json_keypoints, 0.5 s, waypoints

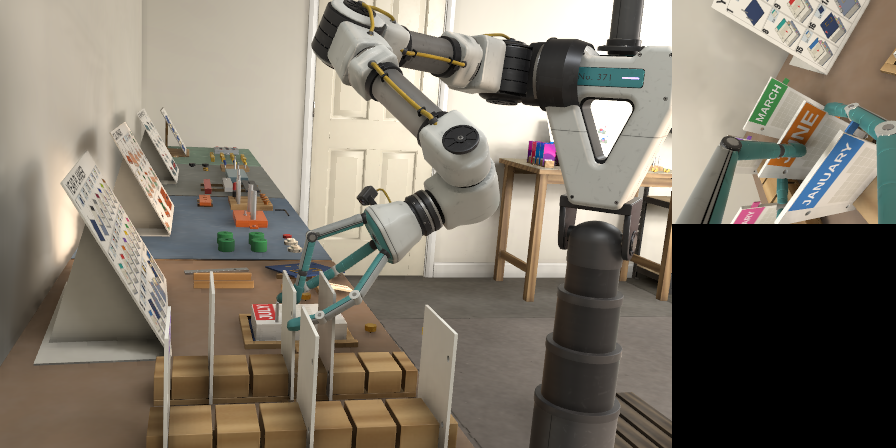R 669 -241 945, 62 -61 -49, -35 34 -87, 88, tips 0 23 184, 57 31 202, -56 30 202. Base. Camera 1400 330 1222, -82 -54 -19, -56 82 6
{"arm": {"points": [594.6, -167.6, 1004.6, 688.0, -259.7, 992.6, 649.8, -222.2, 898.3], "thumb": [0.0, 23.3, 184.1], "index": [57.1, 30.7, 201.9], "middle": [-56.3, 29.9, 201.9]}, "base": [0.0, 0.0, 0.000]}

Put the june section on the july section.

{"arm": {"points": [593.9, -167.2, 1053.2, 684.9, -256.8, 1036.4, 652.9, -225.1, 954.5], "thumb": [0.0, 23.2, 184.0], "index": [46.2, 27.5, 202.6], "middle": [-45.6, 27.3, 202.6]}, "base": [-0.3, 0.0, 0.001]}
